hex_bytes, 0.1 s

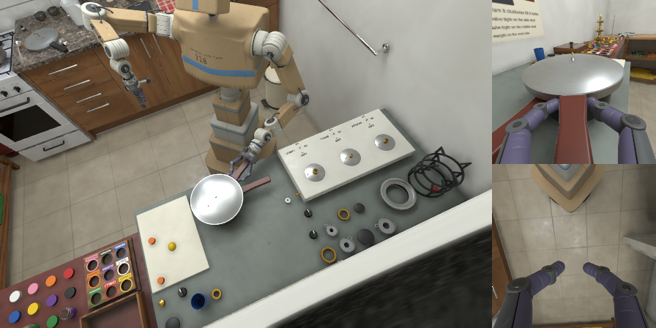R -606 955 885, 0 100 0, 28 0 -96, 25, tips 0 -21 146, 0 20 147. L -141 1074 502, -59 26 -77, -79 1 61, 34, tips 0 25 145, 0 -26 146. Base. Camera 1970, -7 88 46, 100 8 0

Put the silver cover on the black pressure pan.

8038047FF800800800CE28008008008008008007FE7C27FF794805820D83800800800800800800800800800
